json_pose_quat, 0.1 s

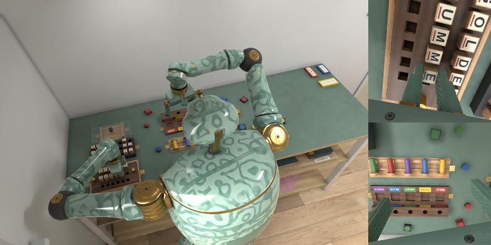R 410 -37 319, 0 0 -100, 0 100 0, 110. L 426 314 52, 0 0 -100, 97 -24 0, 18. Base. Camera -276 251 1140, 58 -25 -77, -46 -88 -6
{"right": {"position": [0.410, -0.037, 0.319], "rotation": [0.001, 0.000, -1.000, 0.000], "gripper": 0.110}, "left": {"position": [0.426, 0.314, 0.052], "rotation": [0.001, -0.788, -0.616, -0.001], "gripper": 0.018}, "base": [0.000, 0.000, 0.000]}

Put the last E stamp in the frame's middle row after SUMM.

{"left": {"position": [0.426, 0.314, 0.045], "rotation": [0.001, -0.788, -0.616, -0.002], "gripper": 0.012}}
